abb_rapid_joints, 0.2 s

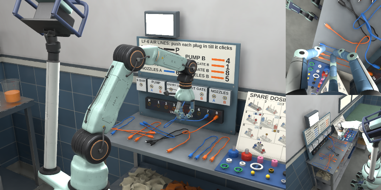R joints 5 19 84 1 71 -9, 491 -41 1034, -7 1 -100, 99 7 -7, 16, tips 0 -32 146, 7 4 146, -8 4 147. Torso joints 230. Base. Camera -728 -995 1677, 67 67 -32, 70 -71 -3
MoveAbsJ [5.0,18.8,84.3,1.1,71.5,-9.3], vmax, fine, tool0;
g_MoveTo 16.3;
Set_thumb [0.0,-32.3,146.3];
Set_index [6.5,3.7,145.6];
Set_middle [-7.7,4.1,146.7];
Set_torso [229.6];
Set_base [0.0,0.0,0.0];

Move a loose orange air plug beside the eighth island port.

MoveAbsJ [4.2,18.2,88.0,0.7,69.2,-5.8], vmax, fine, tool0;
g_MoveTo 14.8;
Set_thumb [0.0,-32.4,146.3];
Set_index [5.4,3.3,145.0];
Set_middle [-6.6,4.4,146.3];
